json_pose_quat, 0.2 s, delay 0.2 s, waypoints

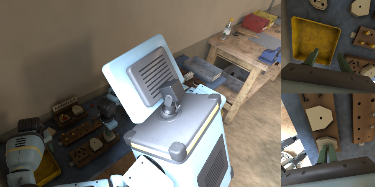R 408 53 72, 0 0 -100, 99 -17 0, 8. L 536 347 98, -1 0 -100, -18 -98 0, 62. Base. Camera -72 498 973, 40 -61 -68, -79 -61 7
{"right": {"position": [0.408, 0.053, 0.072], "rotation": [0.002, -0.766, -0.643, 0.000], "gripper": 0.008}, "left": {"position": [0.536, 0.347, 0.098], "rotation": [0.001, 0.996, -0.090, -0.003], "gripper": 0.062}, "base": [0.000, 0.000, 0.000]}

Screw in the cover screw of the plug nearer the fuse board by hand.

{"right": {"position": [0.407, 0.054, 0.072], "rotation": [0.001, -0.967, -0.256, 0.001], "gripper": 0.000}, "left": {"position": [0.537, 0.348, 0.098], "rotation": [0.001, 0.996, -0.090, 0.003]}}
